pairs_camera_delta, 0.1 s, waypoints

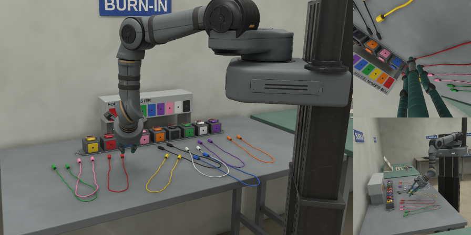R -188 118 1318, -14 48 87, 13 88 -46, 28. Base. Camera 526, 0 -96 -26

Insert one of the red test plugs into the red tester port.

position x=-2 y=+15 z=+10 rotation rx=-0.3 ry=-0.7 rz=-0.1 | base forward=+0 left=+0 turn_left=+0.0
